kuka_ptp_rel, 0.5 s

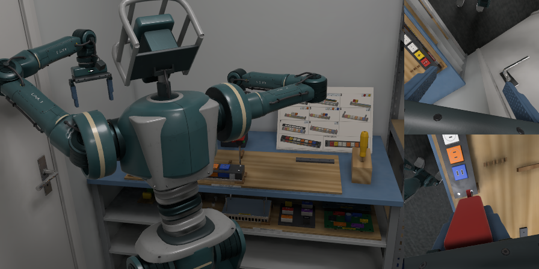R joints 69 100 -66 127 -85 91 -19, 294 -416 217, 0 0 -100, 73 -68 0, 42. L joints 128 30 -97 96 -56 99 -114, 404 103 417, 0 0 -100, 0 100 0, 110. Torso joints 485. Base. Camera -1010 446 836, 82 -44 -38, -49 -87 -6

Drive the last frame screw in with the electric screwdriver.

R: PTP_REL {A1 -1.79, A2 -0.16, A3 -1.90, A4 -0.39, A5 -1.78, A6 -2.92, A7 0.13}
R: GRIP(31.8)
L: PTP_REL {A1 -0.13, A2 -0.43, A3 -0.07, A4 -0.49, A5 -0.04, A6 0.04, A7 -0.10}
